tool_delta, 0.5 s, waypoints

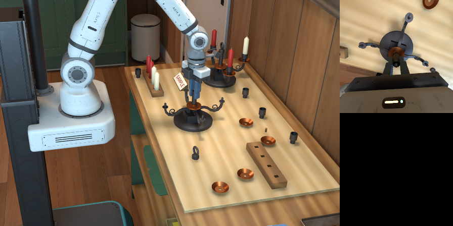R 114 863 1557, 0 100 0, 59 0 -81, 17. Base. Camera 998, 1 52 85, 100 -3 0

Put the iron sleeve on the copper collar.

R500500501500500500510 B500500500
